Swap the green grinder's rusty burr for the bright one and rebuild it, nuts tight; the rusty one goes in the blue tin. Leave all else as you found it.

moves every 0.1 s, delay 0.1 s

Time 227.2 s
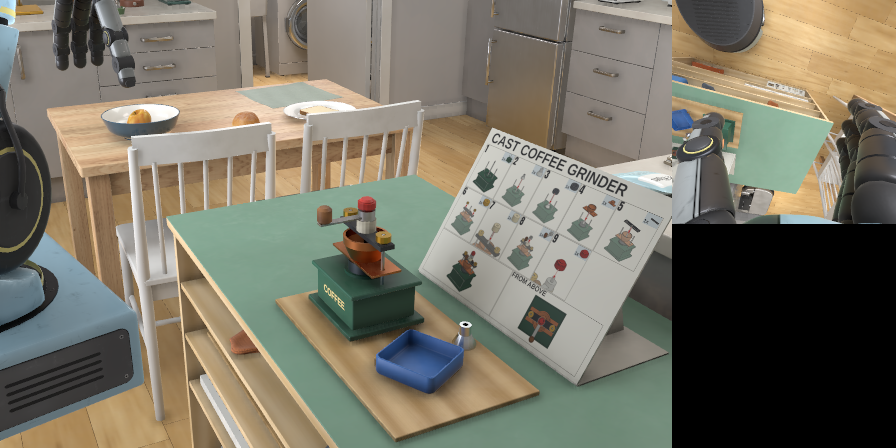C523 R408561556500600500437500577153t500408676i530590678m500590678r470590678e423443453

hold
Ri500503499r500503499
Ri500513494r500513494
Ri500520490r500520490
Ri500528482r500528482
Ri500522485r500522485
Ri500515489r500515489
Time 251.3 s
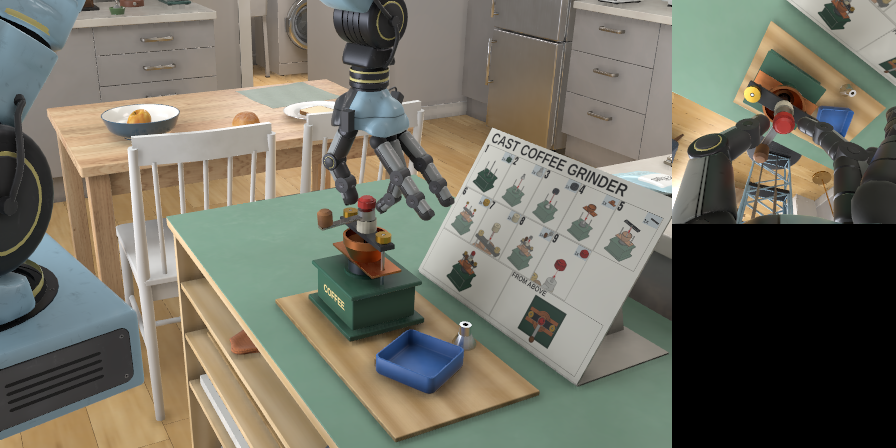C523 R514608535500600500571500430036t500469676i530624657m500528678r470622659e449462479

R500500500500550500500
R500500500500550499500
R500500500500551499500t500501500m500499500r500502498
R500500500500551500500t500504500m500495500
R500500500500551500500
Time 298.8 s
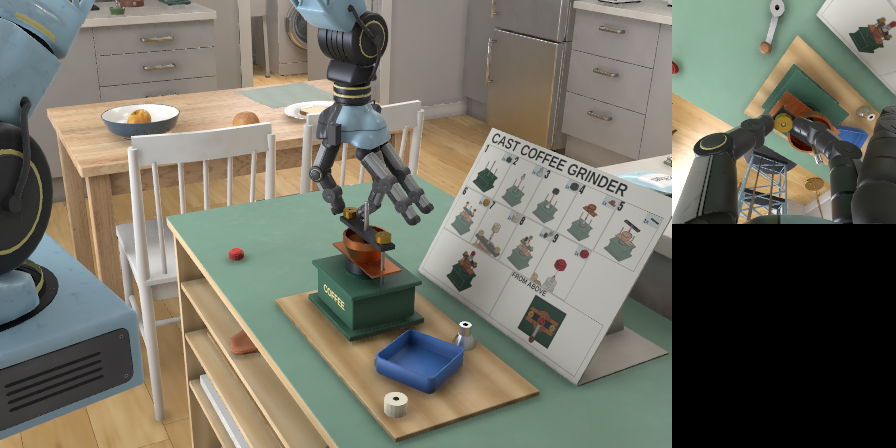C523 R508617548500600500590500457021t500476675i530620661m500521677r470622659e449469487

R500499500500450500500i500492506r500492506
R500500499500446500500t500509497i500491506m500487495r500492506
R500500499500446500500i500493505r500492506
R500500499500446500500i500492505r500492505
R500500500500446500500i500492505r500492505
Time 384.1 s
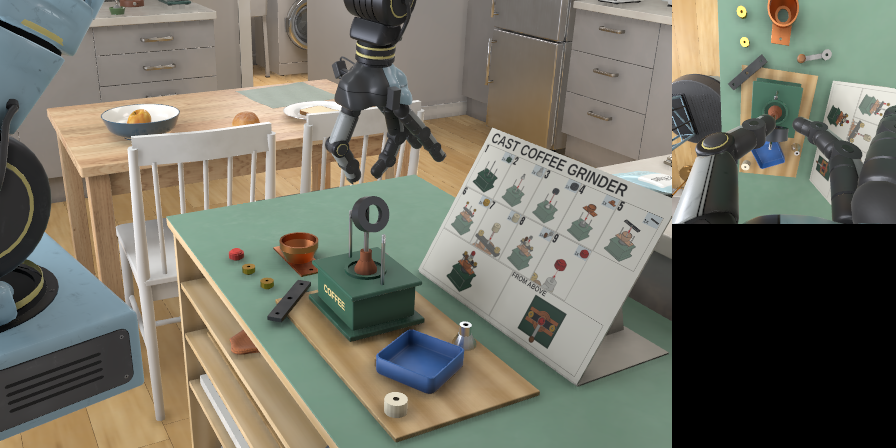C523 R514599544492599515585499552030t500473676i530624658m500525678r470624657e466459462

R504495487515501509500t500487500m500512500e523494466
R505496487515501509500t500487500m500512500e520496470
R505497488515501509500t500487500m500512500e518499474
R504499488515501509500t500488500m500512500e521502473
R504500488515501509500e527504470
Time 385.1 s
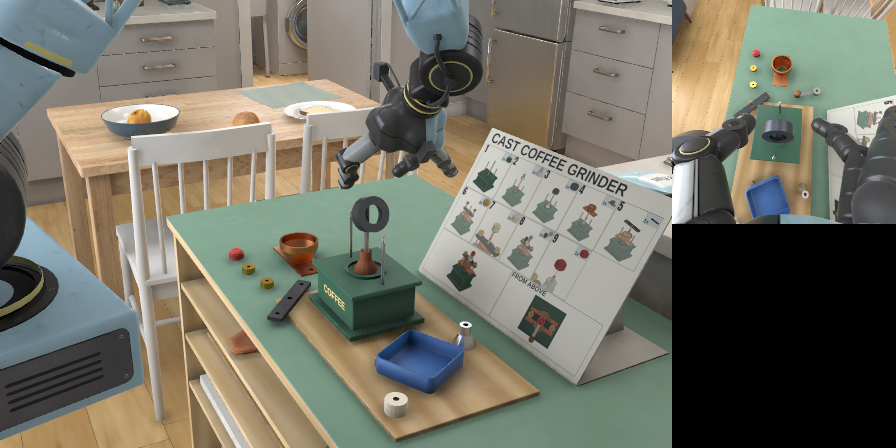C523 R517599533468574559587498549074t500451676i530624658m500548678r470624657e491462433

R503510489514500509500
R503512489514500509500
R504513489514501508500
R503515490514501508500
R503516490513501508500
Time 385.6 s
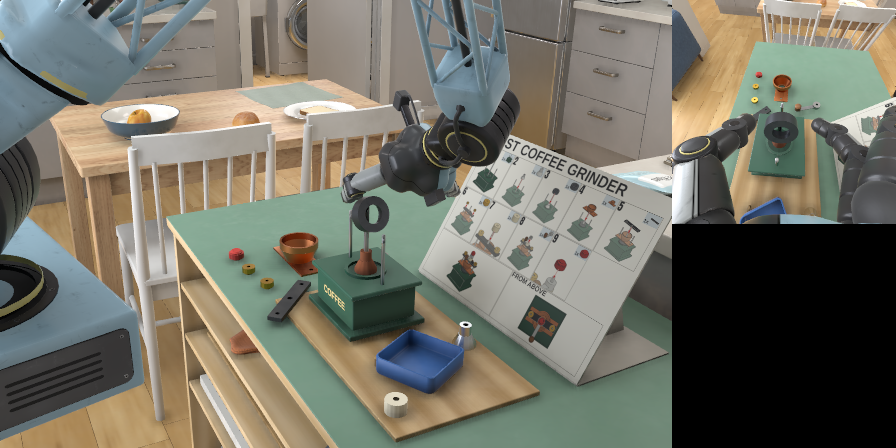C523 R519604529460553575588499548074t500450676i530624658m500548678r470624657e509476419

R503517491513500508500
R502514492511500507500
R502512493508500506500
R501507496505501504500
hold
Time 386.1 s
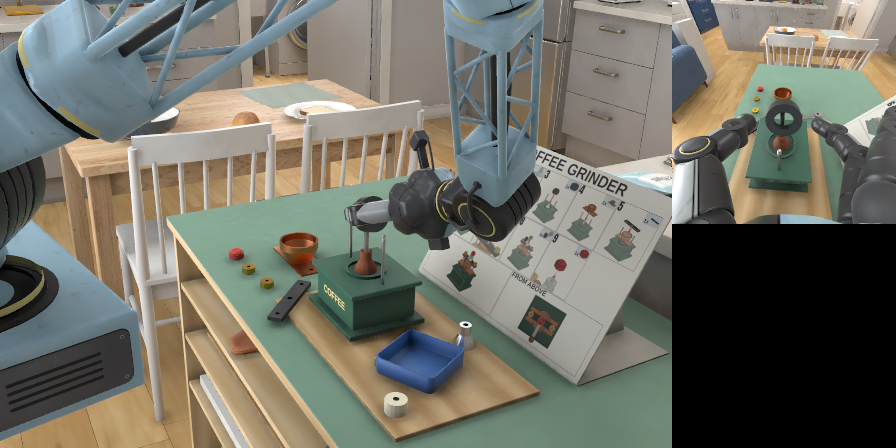C523 R520610525456536582588500548074t500450676i530624658m500548678r470624657e521491410

R500500500501500500500
R500500500
hold
hold
R500500501
R498504504
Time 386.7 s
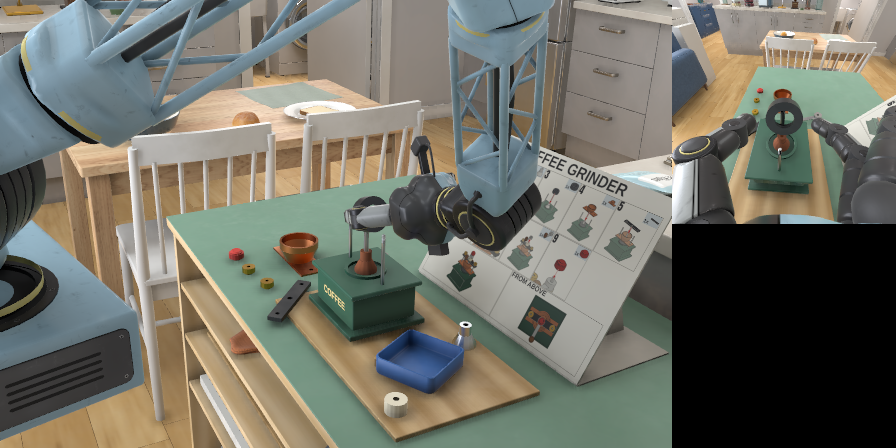C523 R520611525456535582588500548074t500450676i530624658m500548678r470624657e522492409

R497508508
R496509511499499500500
R495507511t500502500m500498500
R494505510t500505500m500495500
R495504508
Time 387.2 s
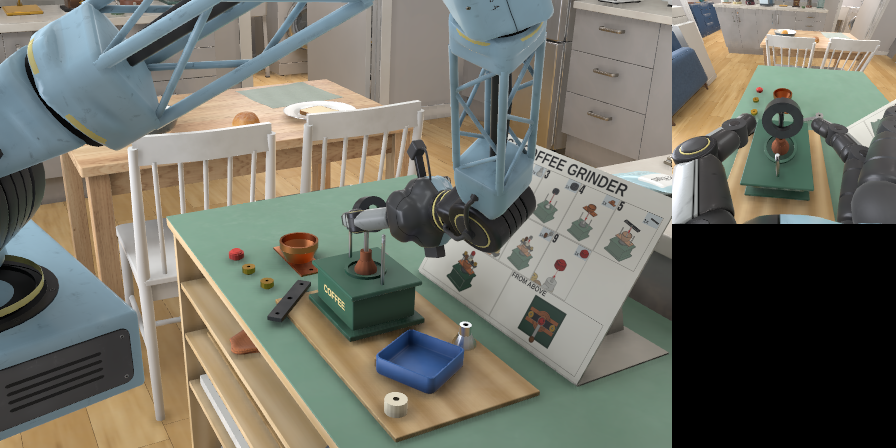C523 R518614530455536582587500548073t500451676i530624658m500547678r470624657e523495413

R498502505t500505500m500495500
R499501502t500505500m500495500
Rt500505500m500495500
Rt500505500m500495500
Rt500505500m500494500
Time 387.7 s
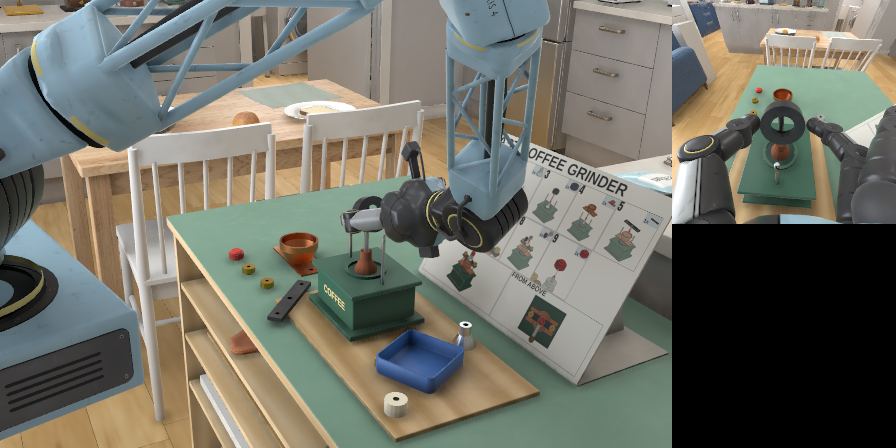C523 R517615531455536582588500548059t500458676i530624658m500540678r470624657e524496414

Rt500506500m500494500
Rt500502500m500499500
Rt500509498i500499500m500486497r500498502
Rt500518495i500496503m500472491r500494505
Rt500525492i500492506m500462486r500493506
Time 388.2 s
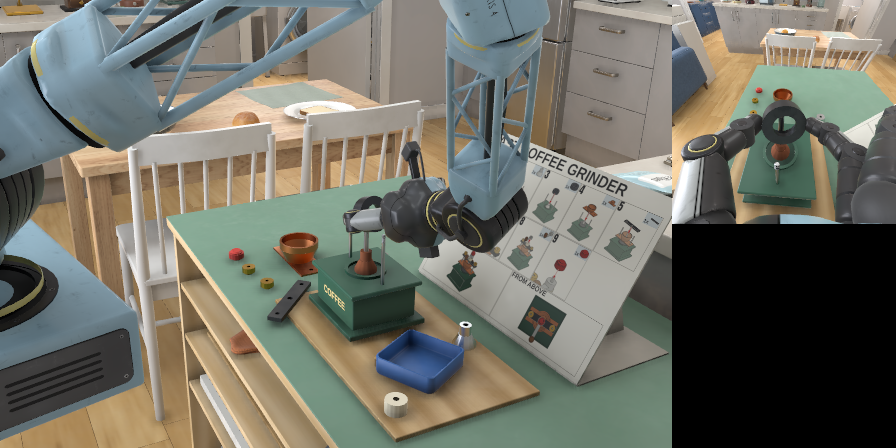C523 R517615531455536582588500548051t500461676i530620661m500536678r470623659e524496414

Ri500493506r500492506
R501498498t500526492i500495504m500463486r500492506
R503494495i500497502r500492506
R504487492499500499500i500497502r500492505e490485499
R504480492498500497500r500492505
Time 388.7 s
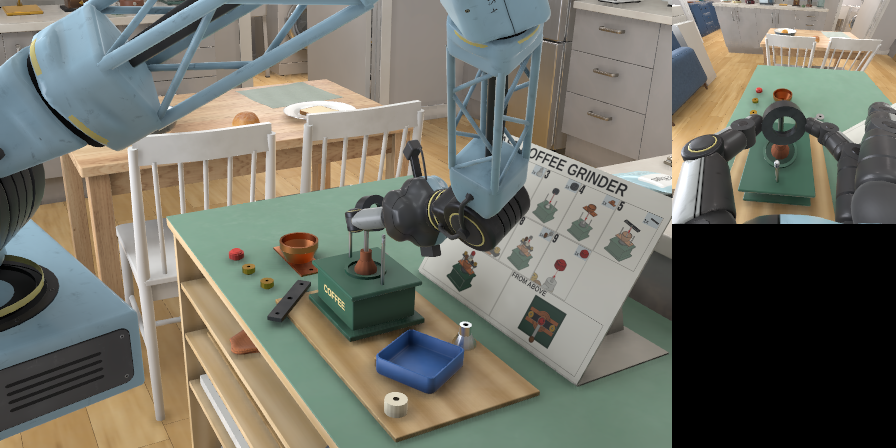C523 R518613530455536582588500548050t500462676i530609669m500535678r470611668e522493413

R503474495496499494500i500497502r500492505
R503471498493498491500r500492505
R502470501491498489500
R499471504490497489500
R499474509490497488500
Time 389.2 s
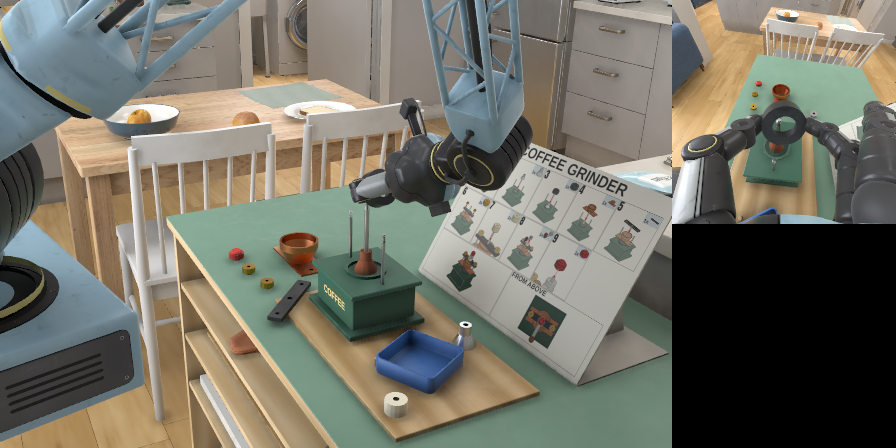C523 R519600529460552575586493551050t500462676i530607671m500535678r470600674e507474417

R498479516490496488500
R496486525489496487500
R494493533489496488500e475485534
R493498540489496488500e479491537
R492503545488496487500e483498540
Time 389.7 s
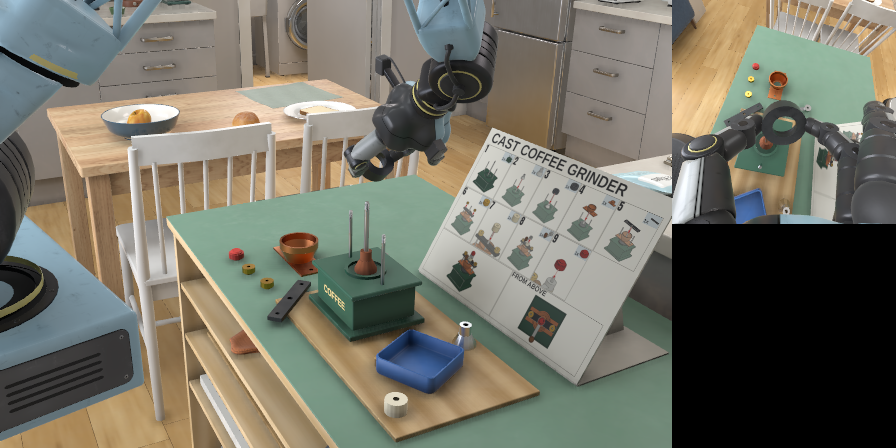C523 R518594541468572561580486559050t500462676i530607671m500535678r470600675e492463433

R491504550487495486500e484502543
R490505553487495486500e486506545
R491505552488495487500e485509548
R491508551488495487500e485513551
R490510552487494487500e485519554
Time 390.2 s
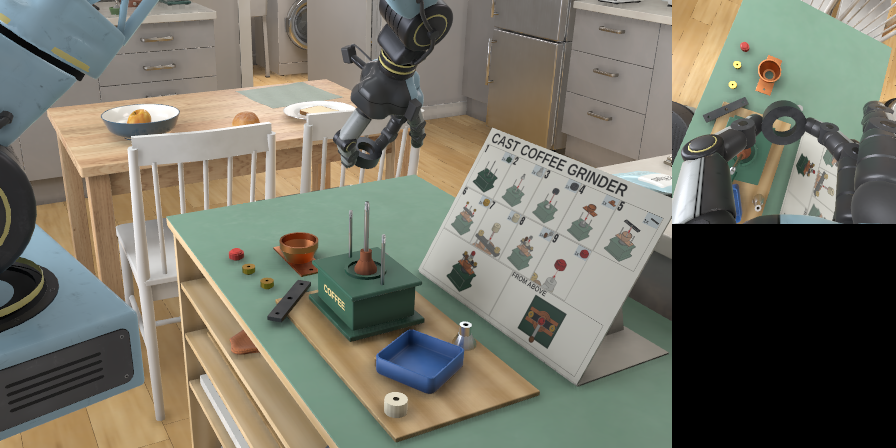C523 R514598566481589541571484569050t500462676i530607671m500535678r470600675e485467455

R490516552486494487500e489527555
R490525550486494487500e493536556
R492535544487495489500e494541555
R493543537489495490500e491542554
R495548528491496492500
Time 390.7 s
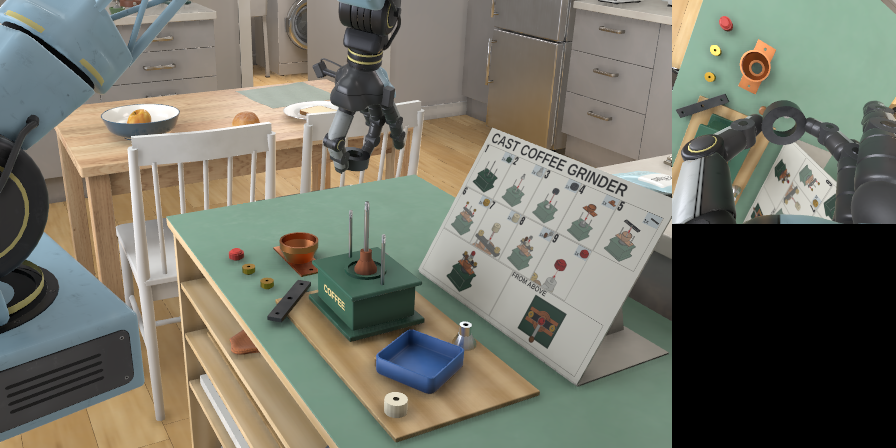C523 R510611589495598517561489579050t500462676i530607671m500535678r470600675e482485483

R496552519493497494500
R498554510495498496500
R499555506497498497500
R499553504498499497500
R499551502498499497500
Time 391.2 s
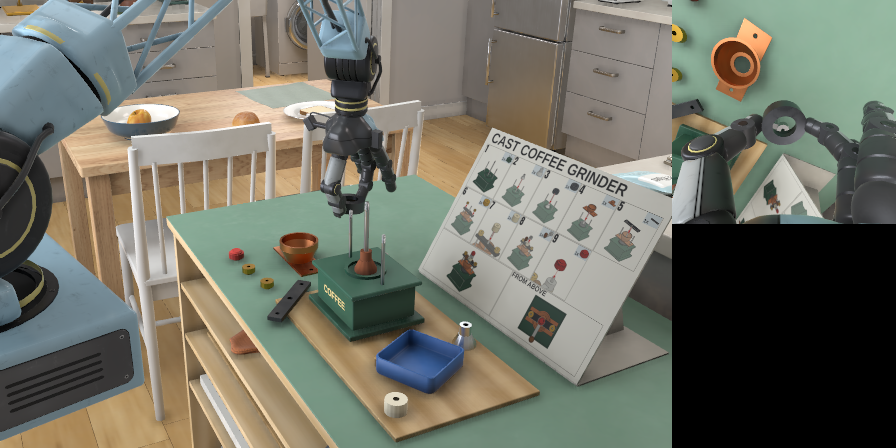C523 R509638596501600508557492582050t500462676i530607671m500535678r470600675e479504499

R499544502498499498500
R500533501498499498500
R500520501
hold
hold
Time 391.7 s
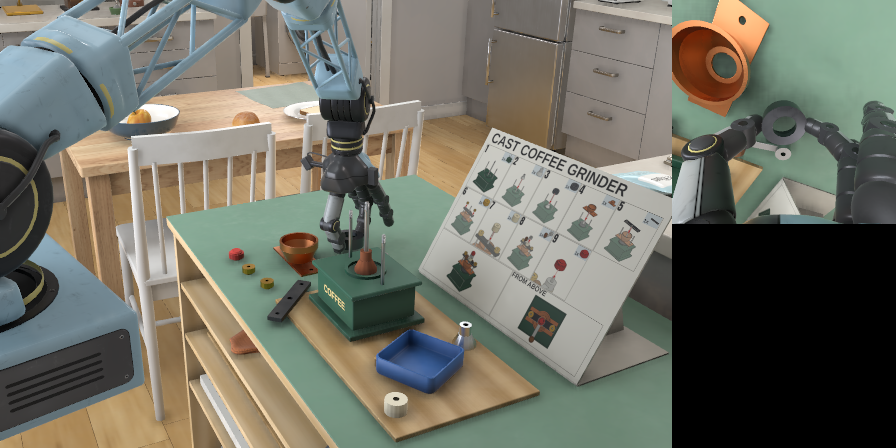C523 R509653597504600505556493583050t500462676i530607671m500535678r470600675e478514505

R500499499
hold
R500500499
R500504499
R500509499500500501500t500519495m500471491
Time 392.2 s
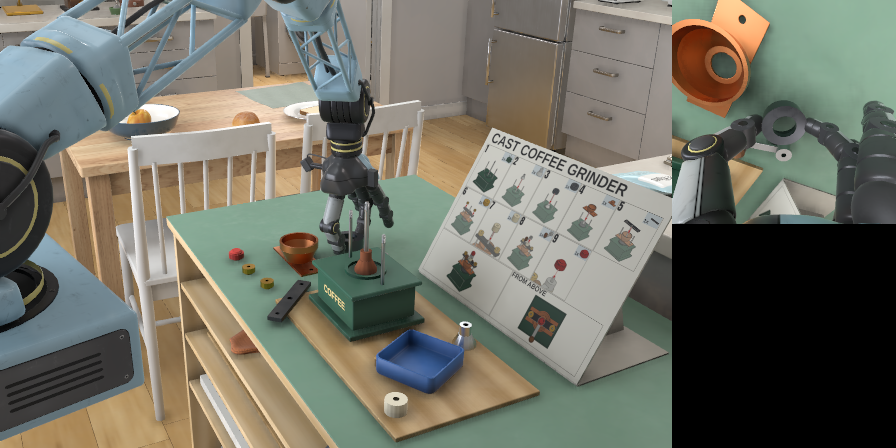C523 R509653596504600506556493583050t500462676i530607671m500535678r470600675e478514505

R500511500t500507499m500490498
R500508500t500499500m500500501
R500503500m500501500
Rt500499500
Rt500499500m500500499
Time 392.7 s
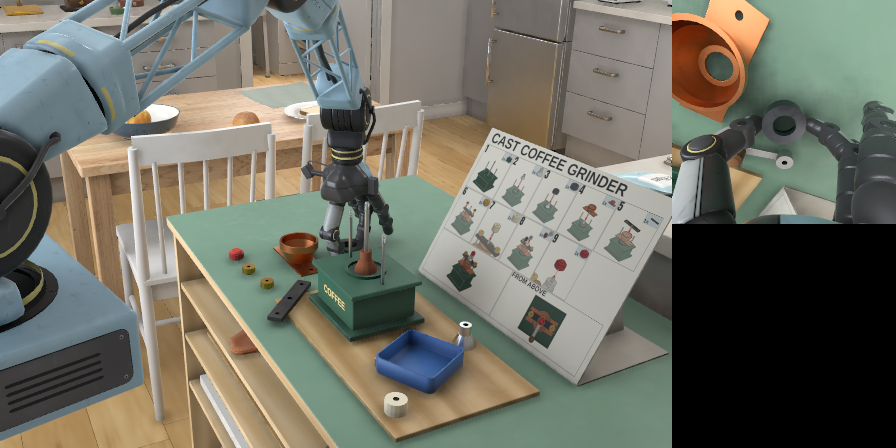C523 R509657597503600506556494583054t500460676i530607671m500538678r470600675e479517506

Rt500497500m500502500
Rt500493500i500506496m500507500r500508495
Rt500488500i500510493m500511500r500514491
Rt500483500m500512500r500519487
Rt500482500i500507495r500515489
Rt500485499i500506495r500512491
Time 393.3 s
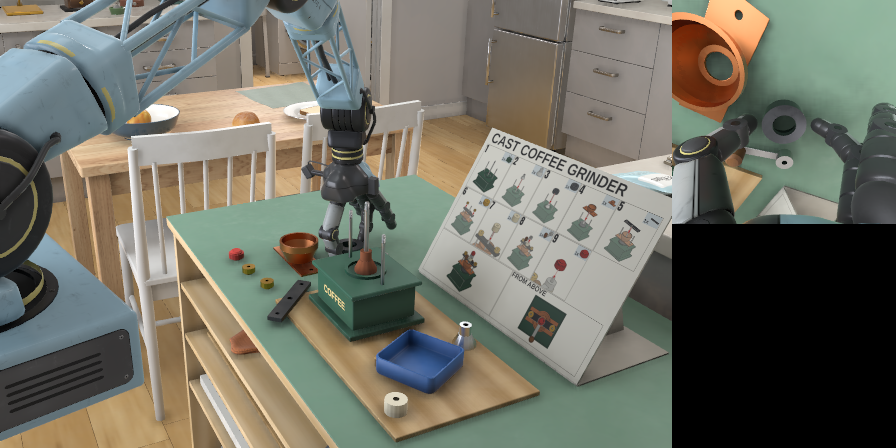C523 R509657596503600506556494583079t500447676i530616665m500550678r470617663e479517506

R500500499t500489499i500505496r500507494
R500492500i500505496
R500480500t500498500i500505496r500502498
R500465499t500506501i500505495
R501456496500501500500t500508501i500504496e500470485
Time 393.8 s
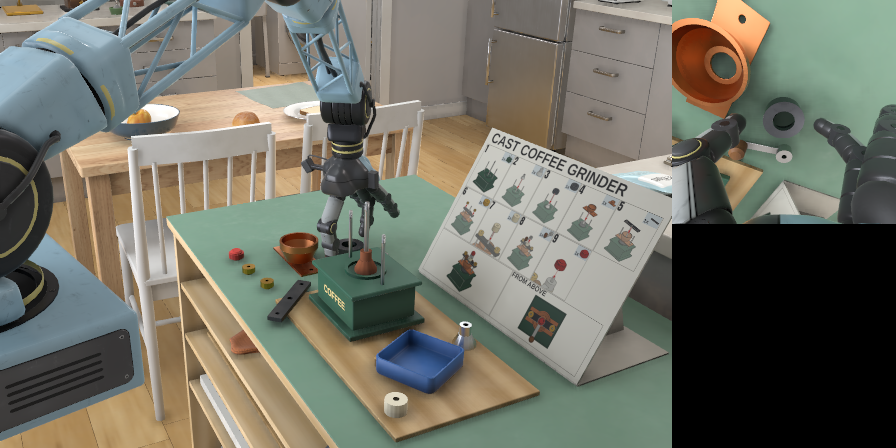C523 R509650596503600506556493583090t500438675i530621660m500551678r470624657e478512504

R502451489500503501500t500508501i500504496
R502451481500505501500t500501500i500504496m500499500
R502455472499507501500t500502500m500495500
R503460464498509501500t500505500m500492500
R506467457498510502500t500509500m500489500
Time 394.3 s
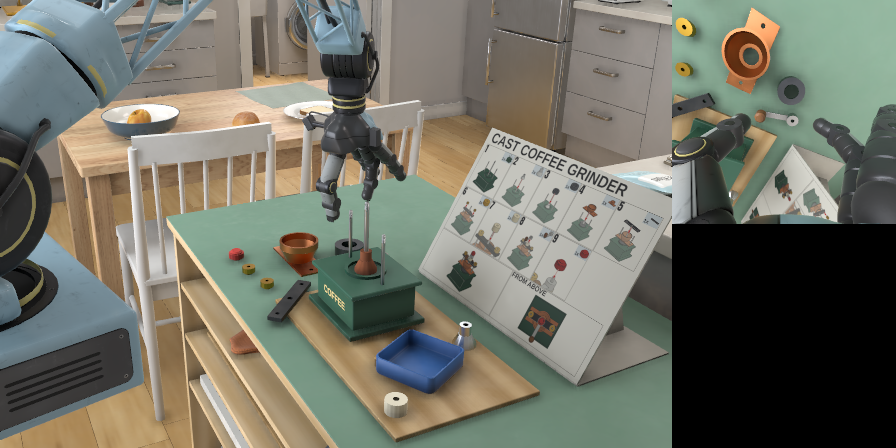C523 R509627585503600506563494577080t500445676i530620661m500547678r470624657e477492493

R506471453498511502500t500512500m500488500
R505473451498512502500t500512500m500488500
R504473452498512502500t500512500m500488500
R505474451498512502500t500512500m500494500
R505474451498512502500t500512500m500495500
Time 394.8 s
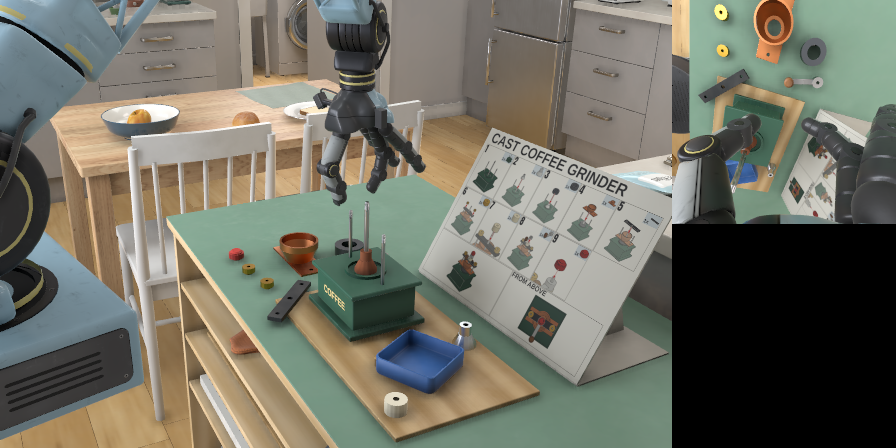C523 R512613562502600504578496563048t500461676i530620662m500531678r470624657e474473476

R505476450497512501500t500502499m500496499
R505480450497512501500t500508498i500503498m500483496r500496504
R505499454498511501500t500502500i500505495m500498500r500501500
R504519461498510502500t500504501m500501501
R502536475498506501500t500500501m500504501
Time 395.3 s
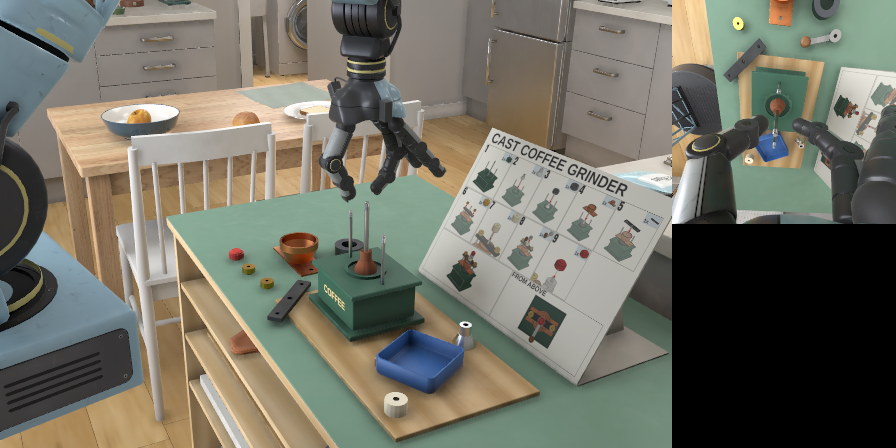C523 R514609538500600501588499547033t500468676i530623659m500524677r470624658e471462464

R501540489t500508498i500498502m500488496r500498501
R500535497t500502500i500501499m500501500r500501499
R501525499r500502498
R500513500500501500500r500503497
Ri500501499m500504501r500504496
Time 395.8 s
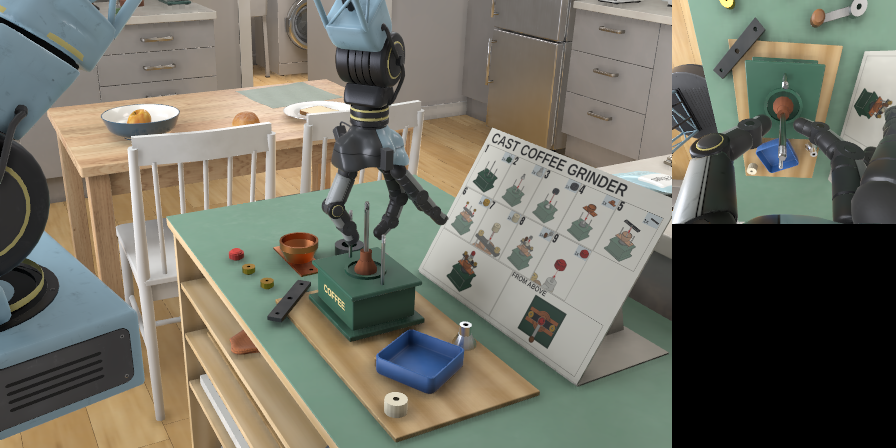C523 R514624535500600500590500544031t500471676i530624657m500525678r470622660e475469470

R500500500500500500500r500504496
R500499500
hold
R500503500t500503500m500497500r500504497e504502499
R500511500t500505500m500496500
R501518499t500505500m500496500
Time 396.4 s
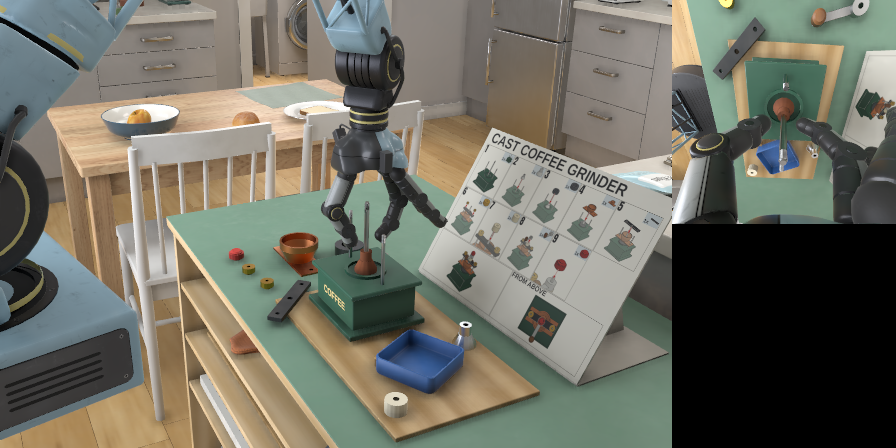C523 R514625535500600500590500544031t500472676i530624657m500525678r470623659e476470470

R500519500t500505500m500496500
R500514500t500505500m500496500
Rt500505500m500496500
R500501500t500505500m500496500
Rt500499500m500496500
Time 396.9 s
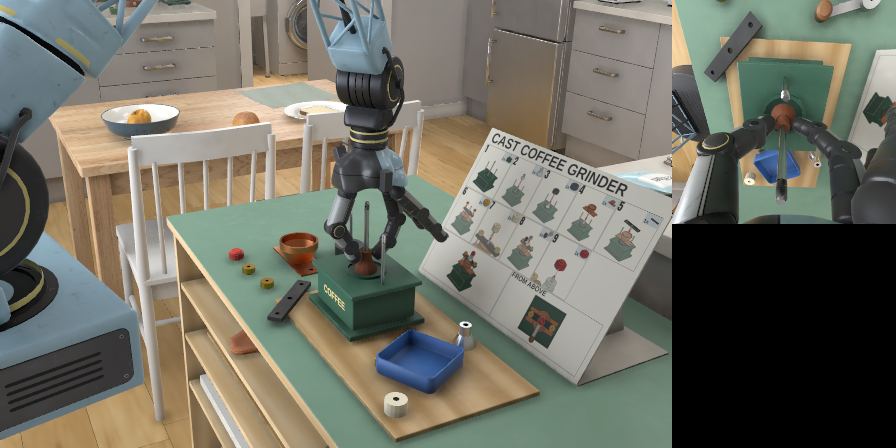C523 R514631535500600499590500544018t500478676i530624657m500520678r470625657e478473473

Rt500499500m500495500
Rt500506498i500498502m500491497r500498502
R500500499t500515495i500496504m500482492r500494505
Rt500522491i500493506m500474487r500493506
Ri500492506r500493506
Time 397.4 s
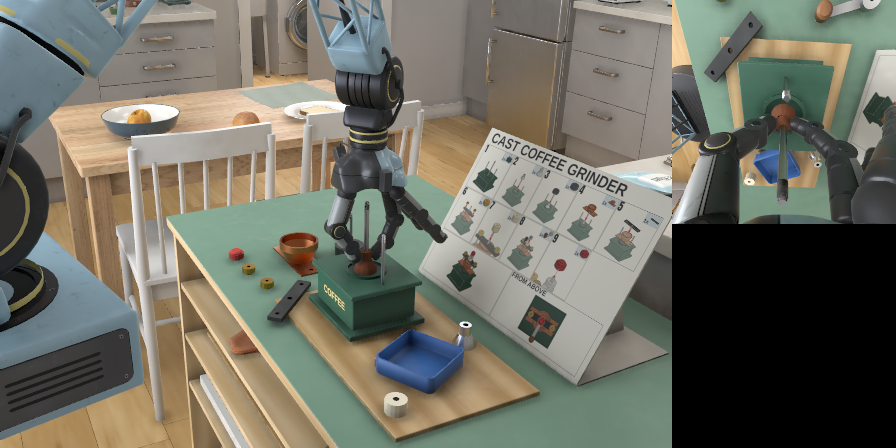C523 R514632535500600500590500544013t500480676i530621660m500516678r470620661e478473473

R500498500i500492506m500473487r500492506
R500490500i500492506r500492506
R500479500i500492505r500492506
R500468500i500492505r500492505
R500463500t500518493i500492505m500475488r500493504
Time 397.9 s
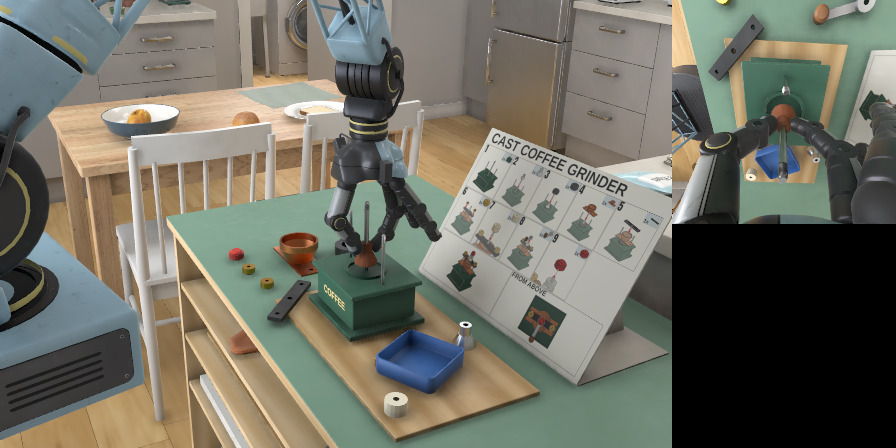C523 R514624535500600500590500544013t500481675i530609669m500517678r470610669e476469469

R501461500i500492505m500474488r500497502
R501461500t500519492i500492505m500473487r500495502
R501461500i500491504r500495503
R501461500i500493503r500496502
R501461499i500495502r500496502
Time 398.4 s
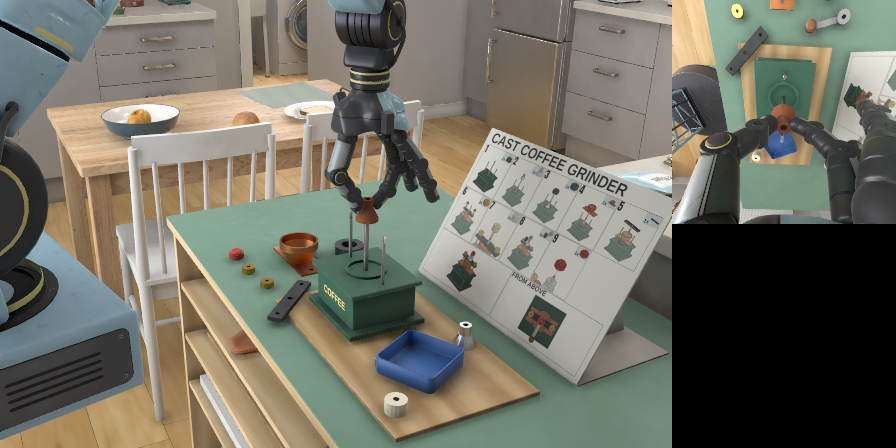C523 R514605535500600500590500544013t500481676i530596675m500516678r470601674e469460461

R501463497500501500500
R506476486500505500500
R512493472500510500500r500497501
R517514460499513501500
R519527457500514501500
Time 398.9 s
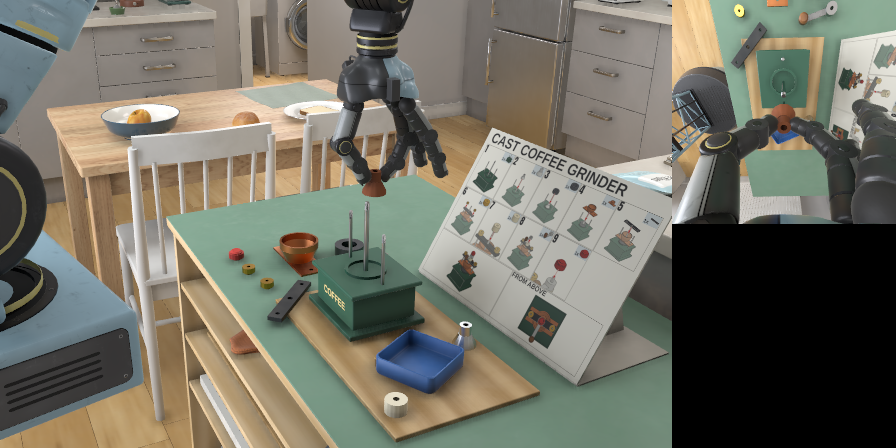C523 R518597525500600500594500534013t500481676i530595676m500516678r470597675e466455454

R518535457500515500500r500498501
R519536457500515500500e517507495
R518535457499515500500e519509495
R519536457500514500500
R517538460500513499500
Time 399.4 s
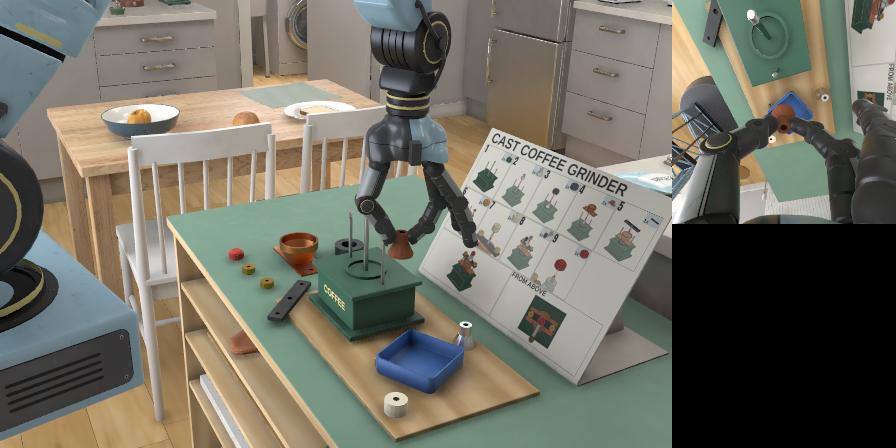C523 R528615504499600500600501508013t500481676i530595676m500516678r470595676e475459451

R515541464500512499500
R511544474500509500500
R507545482500506500500
R503537491
R501526497500501499500
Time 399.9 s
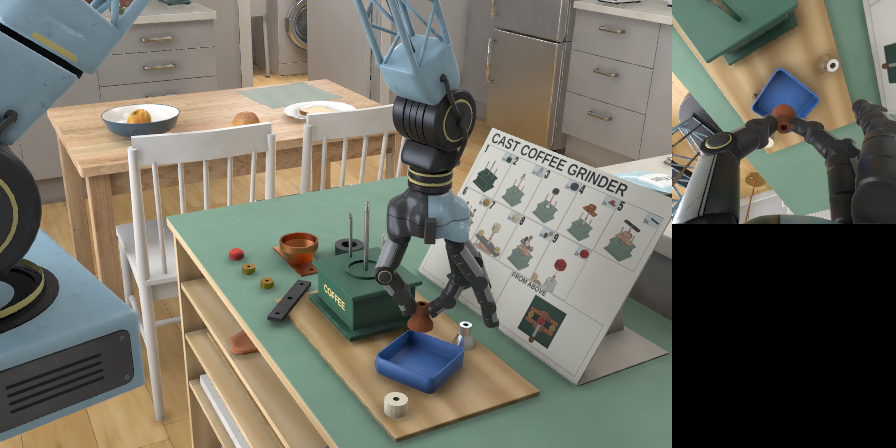C523 R533637492499600500600501494013t500481676i530595676m500516678r470595676e487469455

R500513500
hold
hold
hold
hold
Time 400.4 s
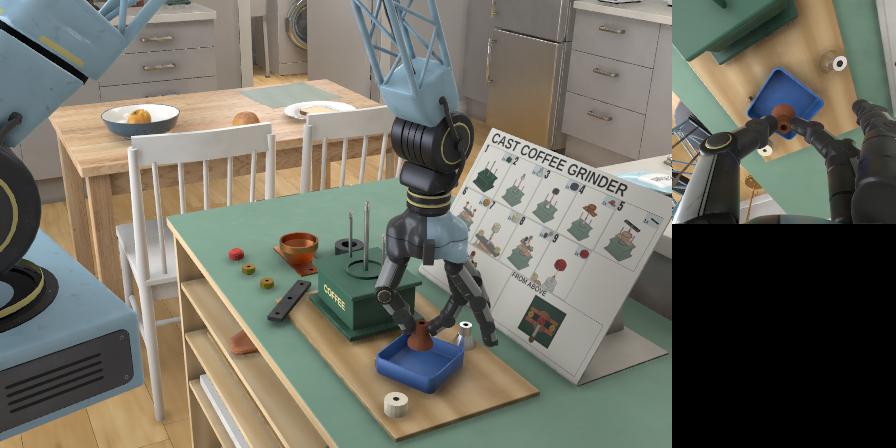C523 R533640492500600500600500494013t500481676i530595676m500516678r470595676e489471456

R500506500
R500512500
R500516500
R500515500
R499512500
R499512500t500514495m500479491
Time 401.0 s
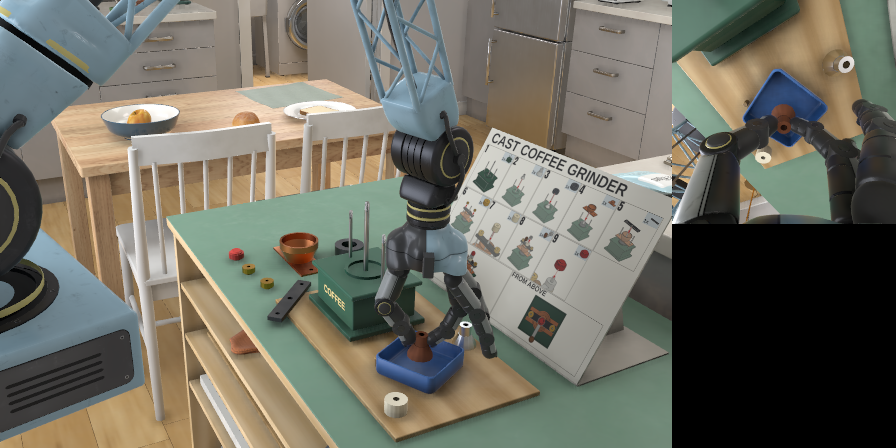C523 R533646492500600500600500494013t500481676i530595676m500516678r470595676e492475459

R499510500t500505498m500493497
R500509500t500499500m500501500
R500505500
Rt500499500
Rt500499500m500500499
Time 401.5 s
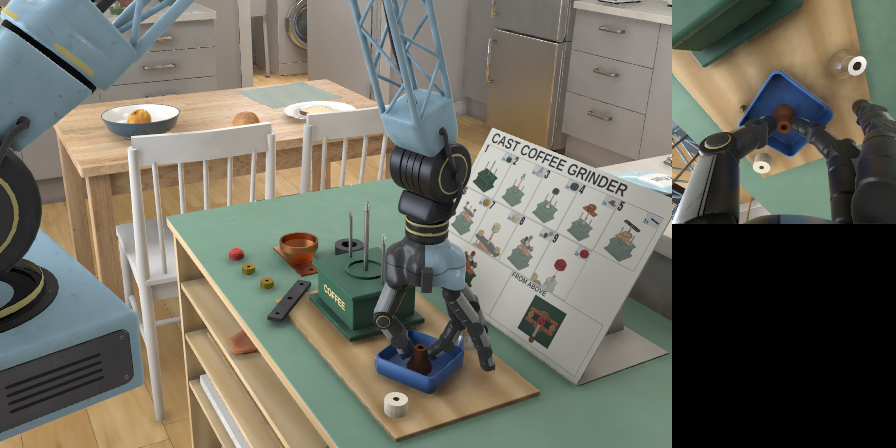C523 R533651492500600500600500494017t500479676i530595676m500519678r470595676e494478461

Rt500497500m500502500
Rt500493500i500510495m500507500r500510495
Rt500489500i500517491m500511500r500517491
R500500500500501500500t500489500i500517491m500511500r500519489
Ri500516489r500516489
Ri500514489r500512491
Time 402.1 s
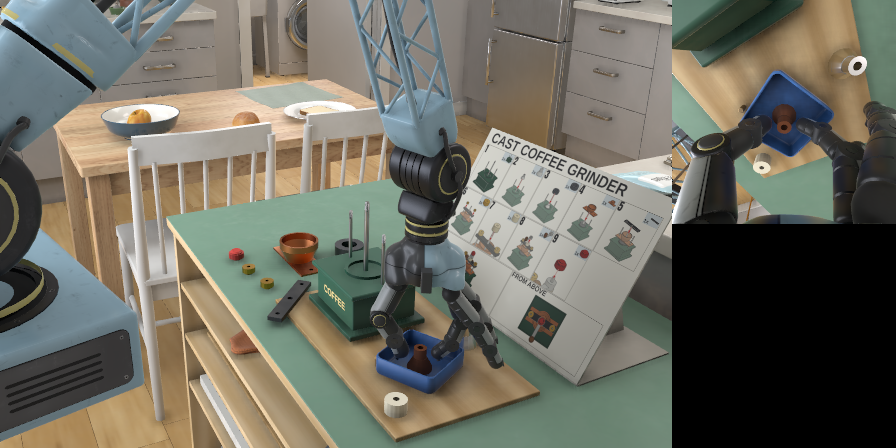C523 R533651492500600500600500493038t500469676i530611668m500530678r470612667e494478461

R500498500i500511491r500510492
R500490500i500508494r500507494
R501479500500501500500
R503466503500505500500r500502498
R506459505500509500500t500502500m500499500
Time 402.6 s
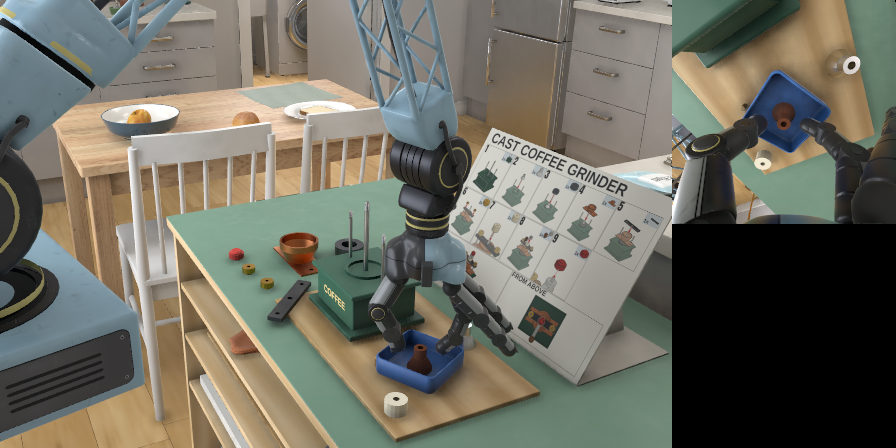C523 R533645492500600500600500492043t500466676i530625657m500532678r470624658e490473459

R509468509500514500500t500505500m500495500
R511483510499517500500t500504499m500494499r500499501
R513496512499519501500t500501500m500499500r500501500
R513501512500519500500t500502500m500499500
R513503511500520500500t500506499i500498501m500491498r500498502
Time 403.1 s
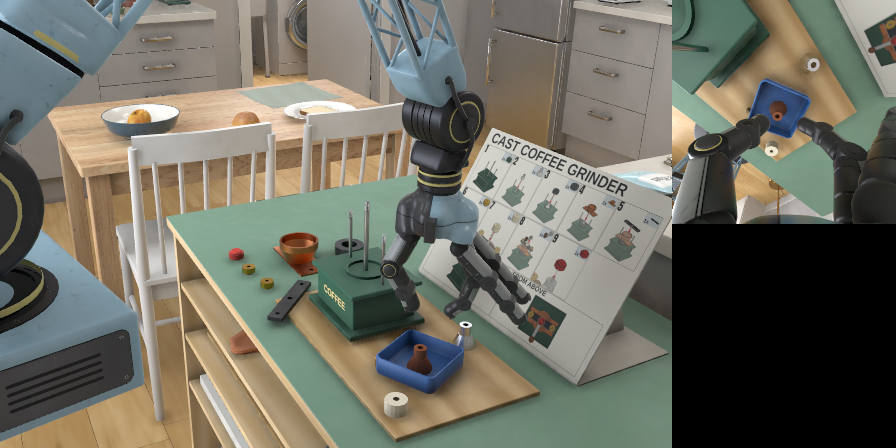C523 R538634497500600500594500465036t500469676i530625657m500528678r470625657e485470461

R513503512500520500500t500501500i500500499m500500501r500499500e503509512
R513504513500519500500t500503499i500500499m500495499
R513504511500519499500t500499500i500502498m500504501r500502498
R512503511500519499500r500505496
R512503512500519499500i500501500r500505496
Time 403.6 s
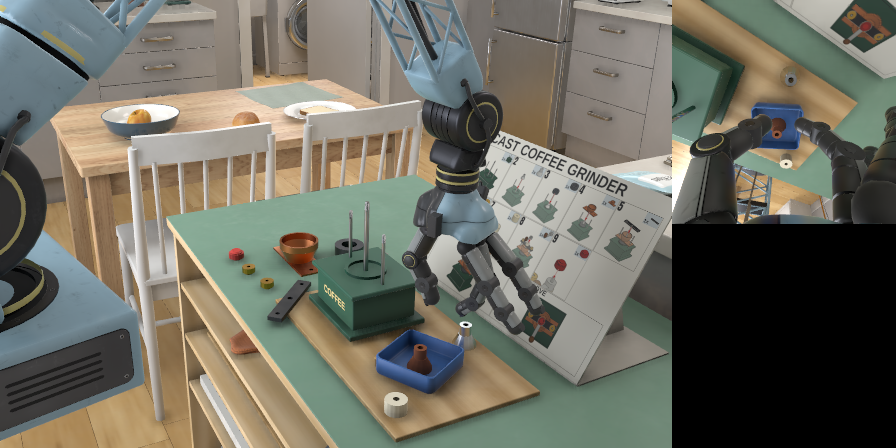C523 R545636503500600500576500435030t500472675i530624657m500525677r470620661e485475468

R513503511500519500500t500499501
R513504511500519500500
R512507511500518499500
R510511510500516499500
R507515506500511499500
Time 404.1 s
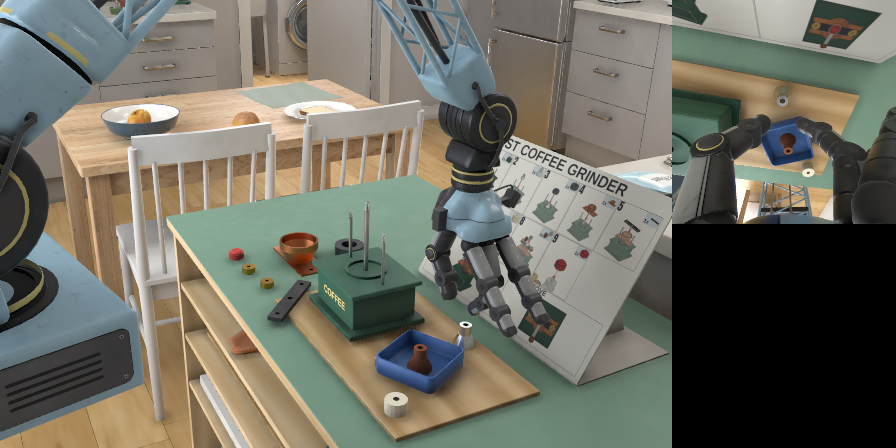C523 R551639508500600500551500414033t500471676i530625657m500527678r470623658e486482475

R504517503500505500500
R501513501
hold
R500500500501500499500
hold
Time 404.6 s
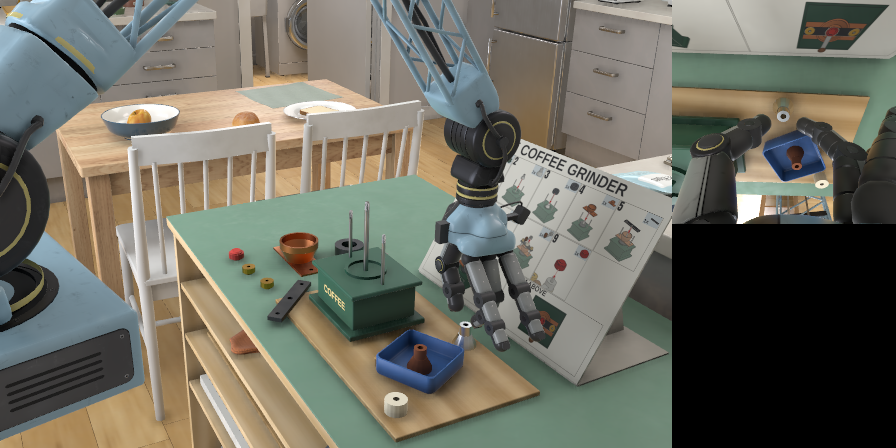C523 R552644510500600499545500411033t500471676i530625657m500527678r470623658e488485478

hold
R500508500t500504500m500497500
R500515500t500505500m500496500
R500519500t500505500m500495500
R501516500t500505500m500496500
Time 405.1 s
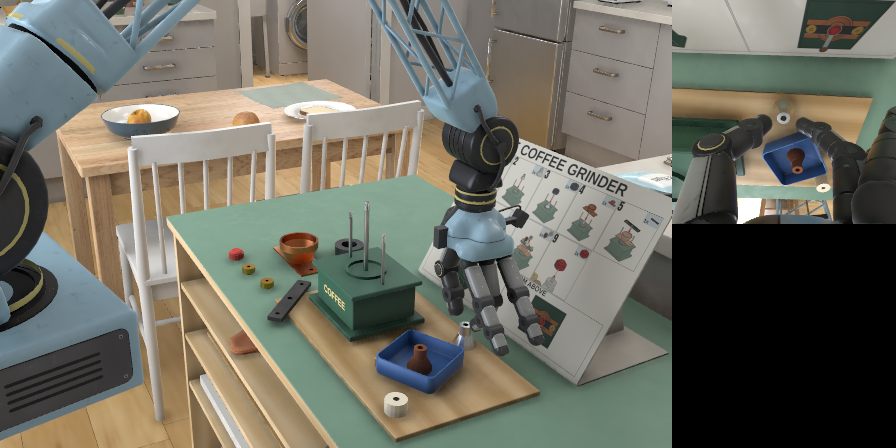C523 R552648510500600500545500411027t500474676i530625657m500524678r470623658e490488479

R500509499t500505500m500496500
Rt500505500m500496500
Rt500505500m500496500
Rt500499500m500496500
Rt500501500m500499500
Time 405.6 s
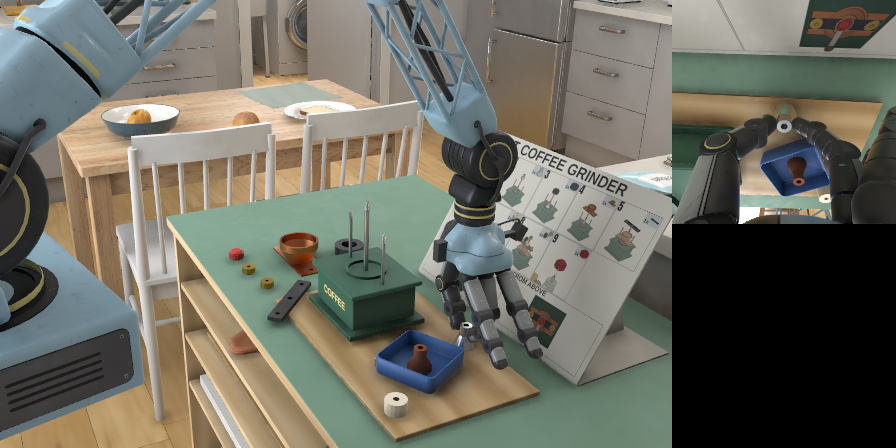C523 R552651510500600500545500411017t500480676i530625657m500520678r470623658e490490479

Rt500508497i500498502m500489496r500499500
Rt500516494i500494505m500480491r500496503
Rt500520491i500491508m500472487r500492506
Ri500491507r500493506
R500494500t500518492i500492506r500495504
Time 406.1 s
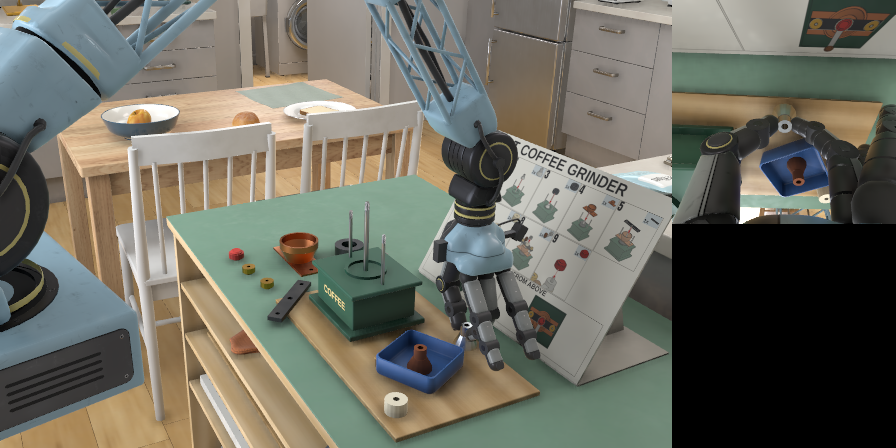C523 R552652509500600500545500410012t500482675i530617664m500517677r470612667e490490479

R500483501i500492506r500497502
R498469502500498500500i500492505m500472487
R495456503500494500500i500492505
R491453506500489500500r500498501
R487457509499485501500i500494504r500497502
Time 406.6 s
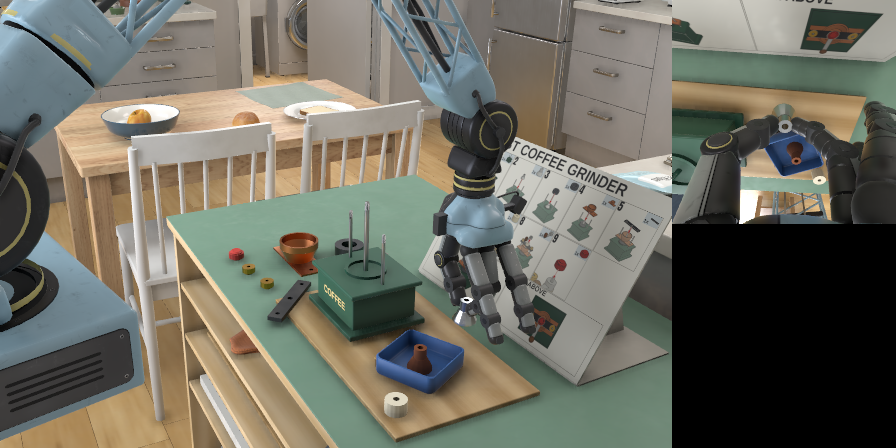C523 R551636511501600500551500414012t500482675i530606671m500517677r470608670e484479475

R485466511499482501500i500494503r500496502
R484474511499481501500
R483478510500480500500e491485488
R482480511500480501500t500517493i500497501r500496502
R484479511500480501500i500496502r500495503
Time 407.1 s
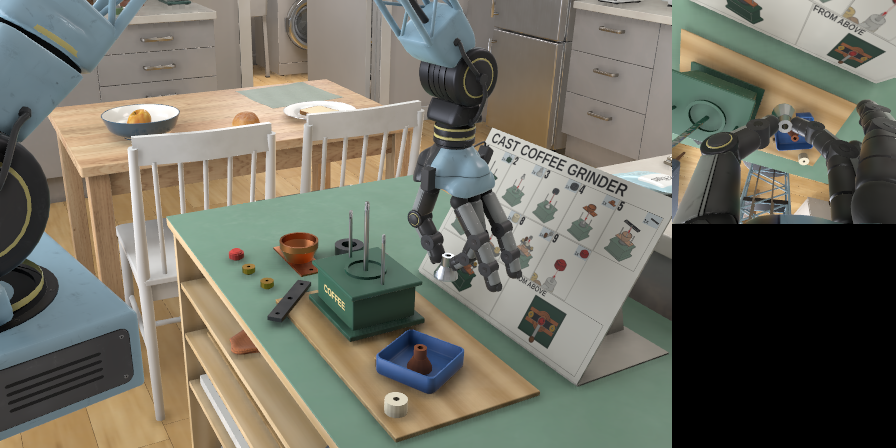C523 R542622516500600500577500436012t500482675i530599674m500517677r470604672e477470470

R484480511500481501500
R483480511500481500500
R483480511500481500500
R483480512500480500500
R484481511500480501500
